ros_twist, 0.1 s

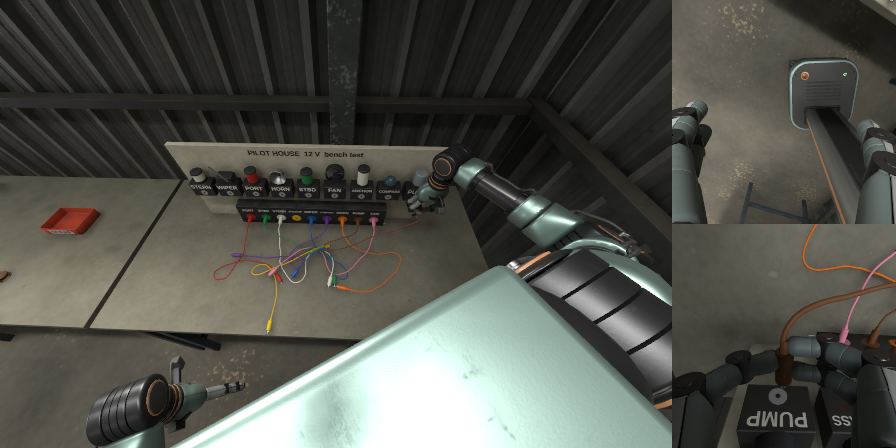R 432 -514 205, 12 -4 -99, 36 93 1, 6, tips 0 -12 129, 12 10 130, -12 11 130. L 230 243 133, 0 -1 -100, -9 -100 1, 126, tips 0 75 145, 12 -74 147, -12 -74 147. Base. Head -26 53. Camera 115 -41 799, 54 -26 -80, -44 -90 -1

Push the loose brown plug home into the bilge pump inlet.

right_twist: {linear: {x: 0.001, y: 0.005, z: 0.002}, angular: {x: 0.00, y: 0.00, z: 0.00}}
right_gripper: {position: 0.000}
right_thumb: {thumb_x: 0.000, thumb_y: 0.000, thumb_z: 0.000}
right_index: {index_x: 0.000, index_y: 0.000, index_z: 0.000}
right_middle: {middle_x: 0.000, middle_y: 0.000, middle_z: 0.000}
left_twist: {linear: {x: 0.001, y: 0.004, z: -0.001}, angular: {x: 0.00, y: 0.00, z: 0.00}}
left_gripper: {position: 0.126}
left_thumb: {thumb_x: 0.000, thumb_y: 0.000, thumb_z: 0.000}
left_index: {index_x: 0.000, index_y: 0.000, index_z: 0.000}
left_middle: {middle_x: 0.000, middle_y: 0.000, middle_z: 0.000}
cmd_vel: {linear: {x: 0.002, y: 0.005}, angular: {z: 0.01}}
head: {pan: 0.00, tilt: 0.00}
